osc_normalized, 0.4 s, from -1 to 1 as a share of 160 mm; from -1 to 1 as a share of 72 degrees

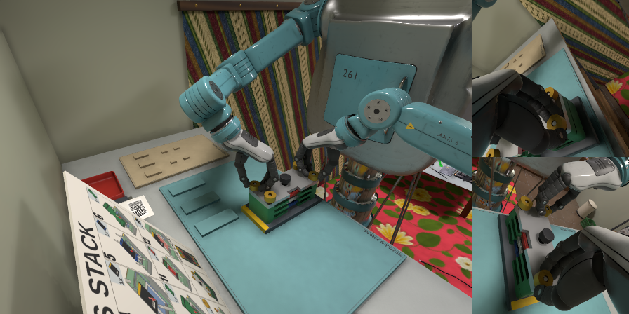R 456 -25 97, 0 0 -100, -71 71 0, 18, tips 15 31 124, 23 65 125, 6 64 124. L 311 29 98, 0 0 -100, -22 98 0, 17, tips 15 -31 124, 23 -63 125, 6 -64 124. Base. Camera 752 322 443, -49 -70 -52, -82 57 0

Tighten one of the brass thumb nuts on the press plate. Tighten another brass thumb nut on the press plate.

[-0.010, 0.004, -0.001, -0.001, 0.002, -0.670, 0.93, -0.007, -0.036, 0.022, 0.005, 0.012, 0.009, 0.002, 0.010, 0.006, 0.013, 0.004, 0.004, 0.007, 0.000, -0.671, 0.95, -0.014, 0.060, 0.037, 0.006, -0.024, 0.014, 0.000, -0.019, 0.015, 0.000, 0.000, 0.000]
